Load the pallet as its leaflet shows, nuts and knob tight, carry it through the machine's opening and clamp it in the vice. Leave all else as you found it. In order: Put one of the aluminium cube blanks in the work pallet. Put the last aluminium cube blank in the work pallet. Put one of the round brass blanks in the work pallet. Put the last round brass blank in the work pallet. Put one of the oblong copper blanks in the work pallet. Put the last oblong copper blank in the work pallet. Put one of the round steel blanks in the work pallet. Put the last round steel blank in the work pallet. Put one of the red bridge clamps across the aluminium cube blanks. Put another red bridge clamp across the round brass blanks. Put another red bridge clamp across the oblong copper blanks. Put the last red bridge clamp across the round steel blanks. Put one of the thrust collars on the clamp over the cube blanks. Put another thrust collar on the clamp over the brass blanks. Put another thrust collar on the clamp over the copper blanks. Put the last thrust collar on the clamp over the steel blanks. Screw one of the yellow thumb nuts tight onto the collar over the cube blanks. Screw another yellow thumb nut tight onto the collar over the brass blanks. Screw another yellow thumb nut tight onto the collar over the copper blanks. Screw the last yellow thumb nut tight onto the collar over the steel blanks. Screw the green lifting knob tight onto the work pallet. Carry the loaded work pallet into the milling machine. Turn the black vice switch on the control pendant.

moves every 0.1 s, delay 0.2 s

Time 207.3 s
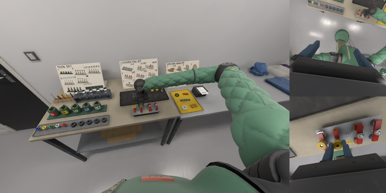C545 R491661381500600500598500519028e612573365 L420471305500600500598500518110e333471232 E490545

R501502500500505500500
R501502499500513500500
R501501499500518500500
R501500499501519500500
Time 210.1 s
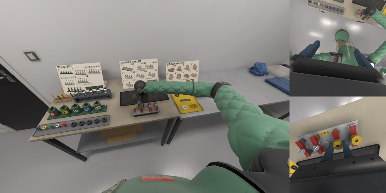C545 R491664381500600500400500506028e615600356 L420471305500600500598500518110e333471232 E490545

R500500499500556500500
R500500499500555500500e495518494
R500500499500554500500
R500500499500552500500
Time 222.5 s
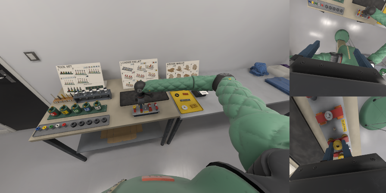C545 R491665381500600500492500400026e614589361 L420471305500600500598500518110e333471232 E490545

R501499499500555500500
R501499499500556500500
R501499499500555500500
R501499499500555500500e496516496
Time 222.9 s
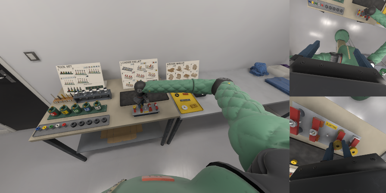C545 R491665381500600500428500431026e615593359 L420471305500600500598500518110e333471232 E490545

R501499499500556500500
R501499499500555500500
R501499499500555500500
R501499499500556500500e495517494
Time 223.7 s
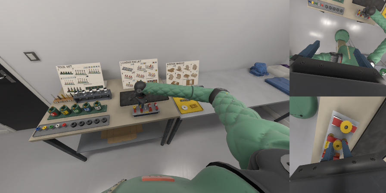C545 R491666381500600500438500578026e615608353 L420472305500600500598500518110e333471232 E490545

R501499499500533500500e495510497
hold
hold
hold
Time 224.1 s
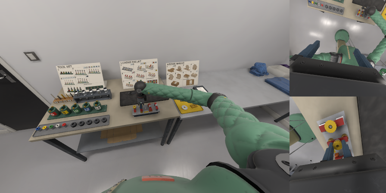C545 R491666381500600500493500600026e614615350 L420471305500600500598500518110e333472232 E490545

R501499499500477500514
R501499499500454500500
R501499499500445500500
R501499499500445500500
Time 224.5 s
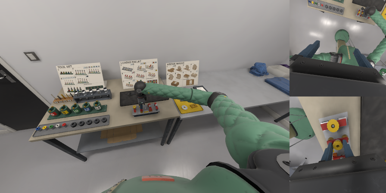C545 R491666381500600500460500592040e614612352 L420471305500600500598500518110e333472232 E490545

R501498499500444500500e498480511
R501498499500444500500
R502498500500444500500
R501498499500445500500
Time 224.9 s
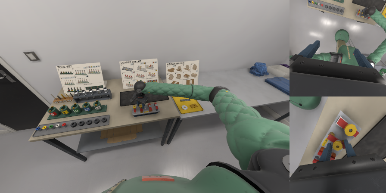C545 R491666381500600500410500543040e614605354 L420471305500600500598500518110e333471232 E490545

R501498499500445500500
R501499499500445500500e497483508
R501498500500446501500
R501498499499445500500
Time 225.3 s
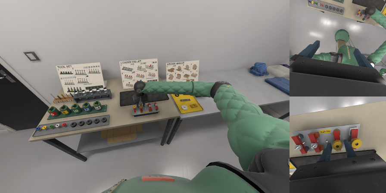C545 R491665381500600500408501462040e614598357 L420471305500600500598500518110e333471232 E490545

R501499499500444500500
R501498499500445500500
R501498499500445500500e496486506
R501498499500444500500
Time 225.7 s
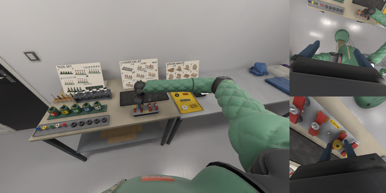C545 R491665381500600500475500403040e614590360 L420471305500600500598500518110e333471232 E490545

R501499499500445500500
R501499499499444500500
R501499499499445500500e495486506
R501498500500446501500
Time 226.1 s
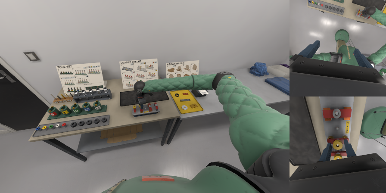C545 R491666381501600500556500417040e613584363 L420471305500600500598500518110e333472232 E490545

R502498499500446500500
R502499499500446500500
R501498499500445500500
R501498499500445500500e494487505
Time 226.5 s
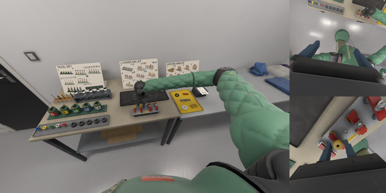C545 R491666381500600500599500485040e612578364 L420471305500600500598500518110e333471232 E490545

R501498499500444500500
R501499499500444500500
R501499499500446500500
R501499499500452500460
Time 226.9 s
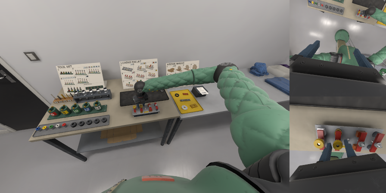C545 R491666381500600500579500562040e611573366 L420472305500600500598500518110e333472232 E490545

R501498499500490500500
R501499499500531500500e498507500
R501499499500551500500
R501499499500555500500
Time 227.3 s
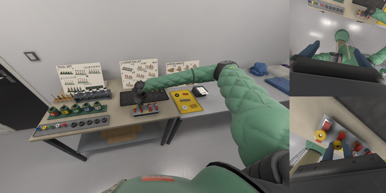C545 R491665381500600500567500574026e611571366 L420471305500600500598500518110e333471232 E490545

R501499499500556500500e499514498
R501499498500556500500
R501499498500557500500
R501499498500557500500e500515497
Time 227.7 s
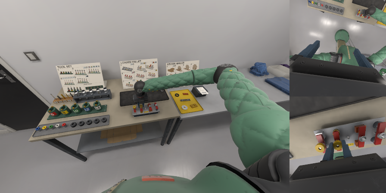C545 R491665381500600500599500512026e612575365 L420471305500600500598500518110e333471231 E490545

R500499498500555500500
R500499498500556500500
R500499499500555500500
R500499499500555500500e498515497
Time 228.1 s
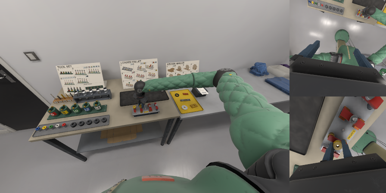C545 R491665381500600500575500434026e613581363 L420471305500600500598500518110e333471231 E490545

R500499499500555500500
R500499499500556500500
R500499499500556500500e498514497
R500499499500556500500
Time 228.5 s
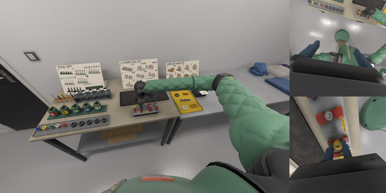C545 R491666381500600500492500400026e614589361 L419471305500600500598500518110e333472232 E490545

R500499499500555500500
R500499499500556500500
R500499500500555500500
R500499500500556500500
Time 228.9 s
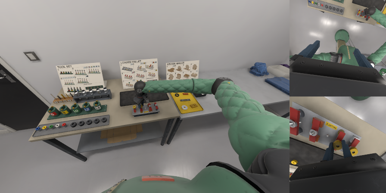C545 R491665381500600500421500438026e615595359 L419471305500600500598500518110e333471232 E490545

R500499500500555500500e497516495
R501499499500556500500
R501499499500556500500
R501499499500555500500
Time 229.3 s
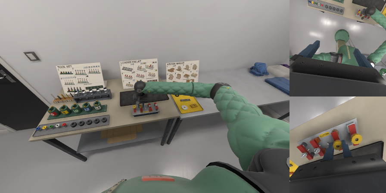C545 R491666381500600500400500507026e615600357 L420471305500600500598500518110e333472232 E490545

R501499499500556500500e495518494
R501499499500556500500
R501499499500554500500
R501499499500552500500
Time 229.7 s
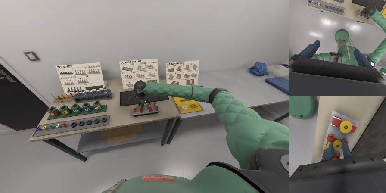C545 R491666381500600500446500584026e614610352 L420471305500600500598500518110e333471232 E490545

R501499499500532500500
R501499499500511500500
hold
hold
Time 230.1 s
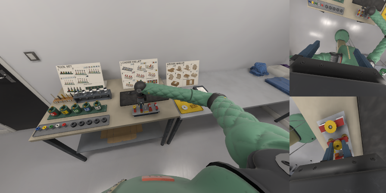C545 R491666381500600500493500600026e614615350 L420471305500600500598500518110e333471232 E490545

R501499499500477500514e498489507
R501499499500454500500
R501499499500444500500
R501499499500445500500
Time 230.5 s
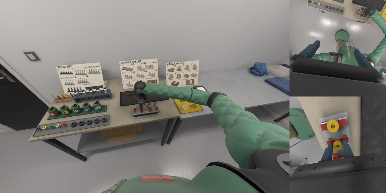C545 R491666381500600500461500592040e614611352 L420471305500600500598500518110e333471232 E490545

R502498499500445500500
R502498499500445500500e499481509
R502498500500444500500
R501498500500444500500
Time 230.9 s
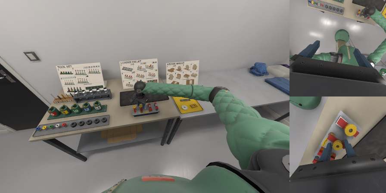C545 R491666381500600500410500543040e614606354 L420471305500600500598500518110e333471232 E490545

R501499499500445500500
R501499499500445501500
R501498499500444501500e497483508
R501498499500444500500
